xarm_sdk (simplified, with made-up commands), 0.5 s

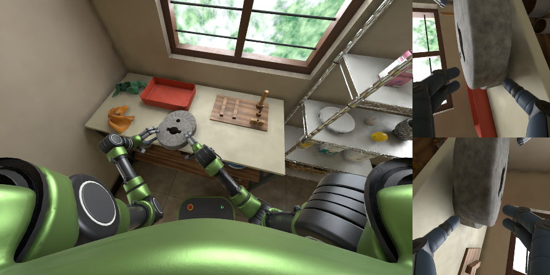R 480 95 93, 80 50 -34, 21 30 93, 66, tips 0 -42 145, 12 40 146, -12 40 146. L 510 300 95, 63 -70 -34, -12 34 -93, 66, tips 0 42 145, 12 -40 146, -12 -40 146. Base. Camera 98 1 795, 49 0 -87, 0 -100 0
right.set_servo_cartesian([479.8, 95.0, 93.1, 109.9, 7.7, 124.8])
right.set_gripper_position(442)
right.move_thumb(0.0, -42.4, 145.2)
right.move_index(11.5, 40.1, 146.1)
right.move_middle(-11.5, 40.4, 146.4)
left.set_servo_cartesian([509.7, 299.5, 94.6, -110.2, 7.5, -140.8])
left.set_gripper_position(442)
left.move_thumb(0.0, 42.3, 145.4)
left.move_index(11.5, -40.4, 146.3)
left.move_middle(-11.5, -40.3, 146.4)
base.move(0.0, 0.0, 0.0)

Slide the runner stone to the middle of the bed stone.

right.set_servo_cartesian([424.7, 141.7, 119.2, 109.9, 7.7, 124.8])
right.move_thumb(0.0, -42.6, 145.5)
right.move_index(11.5, 40.5, 146.1)
right.move_middle(-11.5, 40.1, 146.5)
left.set_servo_cartesian([443.4, 268.0, 121.6, -110.2, 7.4, -140.9])
left.move_thumb(0.0, 42.4, 145.2)
left.move_index(11.5, -40.8, 146.3)
left.move_middle(-11.5, -39.9, 146.4)
